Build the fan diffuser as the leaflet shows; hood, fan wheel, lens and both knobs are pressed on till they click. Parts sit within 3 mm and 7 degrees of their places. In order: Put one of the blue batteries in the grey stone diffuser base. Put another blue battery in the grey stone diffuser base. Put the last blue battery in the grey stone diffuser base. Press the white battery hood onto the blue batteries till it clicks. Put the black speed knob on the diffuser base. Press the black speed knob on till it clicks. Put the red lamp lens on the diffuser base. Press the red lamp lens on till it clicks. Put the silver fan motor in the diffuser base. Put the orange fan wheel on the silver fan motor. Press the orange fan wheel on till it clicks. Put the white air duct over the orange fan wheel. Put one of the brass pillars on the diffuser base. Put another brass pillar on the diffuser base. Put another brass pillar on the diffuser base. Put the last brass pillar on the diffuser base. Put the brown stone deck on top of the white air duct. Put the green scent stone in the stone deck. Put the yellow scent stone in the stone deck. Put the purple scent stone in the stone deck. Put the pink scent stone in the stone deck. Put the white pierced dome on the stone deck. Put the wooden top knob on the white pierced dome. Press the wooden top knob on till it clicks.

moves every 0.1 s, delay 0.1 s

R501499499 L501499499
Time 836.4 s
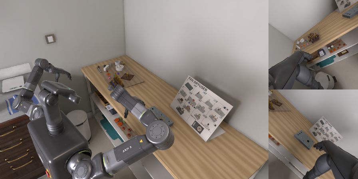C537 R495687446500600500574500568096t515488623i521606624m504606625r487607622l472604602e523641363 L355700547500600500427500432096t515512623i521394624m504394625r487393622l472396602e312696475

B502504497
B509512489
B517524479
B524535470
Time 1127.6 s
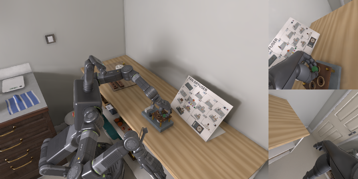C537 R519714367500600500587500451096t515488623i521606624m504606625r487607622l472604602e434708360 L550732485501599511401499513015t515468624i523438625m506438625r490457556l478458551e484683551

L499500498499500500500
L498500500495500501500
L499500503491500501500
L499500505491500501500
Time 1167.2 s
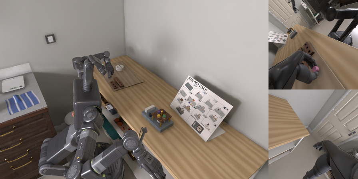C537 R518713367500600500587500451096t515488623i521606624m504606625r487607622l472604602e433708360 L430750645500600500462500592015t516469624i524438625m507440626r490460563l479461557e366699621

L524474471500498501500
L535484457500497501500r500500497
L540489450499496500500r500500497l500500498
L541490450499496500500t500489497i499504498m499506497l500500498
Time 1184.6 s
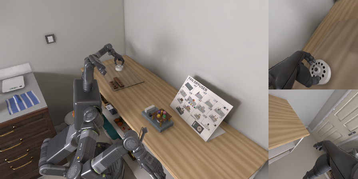C537 R518714367500600500587500451096t515488623i521606624m504606625r487607622l472604602e433708360 L453743696500600500400500492043t515482624i524424625m506424625r490460566l479461560e393701630

L501506499t500496500i500504500m500505500
Li500504500m500505500
Lt500496500i500504500m500505500
Lt500496500i500504500m500505500
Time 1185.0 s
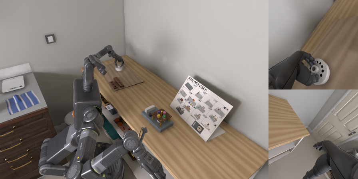C537 R518714367500600500587500451096t515488623i521606624m504606625r487607622l472604602e433708360 L453746696500600500400500492034t515478624i524429625m506430625r490460566l479461560e392702630

Lt500495500i500504500m500505500
Lt500495500i500504500m500505500
Lt500495500i500504500m500505500
Lt500495500i500504500m501500500
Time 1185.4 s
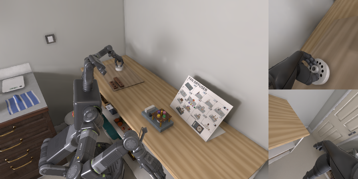C537 R518714367500600500587500451096t515488623i521606624m504606625r487607622l472604602e433708360 L453746696500600500400500492025t515474625i524434625m506435625r490460566l479461560e392702630

Lt500494500i500505500m500499500
Lt500499499i500502500
L500499500t501493498i499503499m500506498r500500499l500500499
L500498500t501486496i498506498m500509497r500500497l500500497
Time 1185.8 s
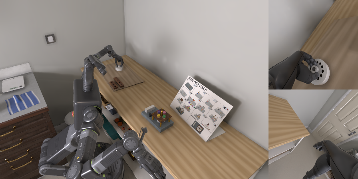C537 R518714367500600500587500451096t515488623i521606624m504606625r487607622l472604602e433708360 L453746696500600500400500492021t515472625i524437626m506435626r490460566l479461560e392702630

L500495500l501500497
L500492500i499506498r500500497
L500490500r500500497l501499497
L501490500
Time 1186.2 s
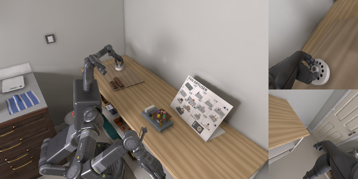C537 R518713367500600500587500451096t515488623i521606624m504606625r487607622l472604602e433708360 L453744696500600500400500492018t515471624i524437625m506438625r491460563l479461557e392702630

L501491499t501486496i499507498r500500497
L501493499t501484495m499507497r499500497l500500498
Lt502482495i499508498m499508497l500500498
Lt502482494i498509497m500509497r500499497l500500498
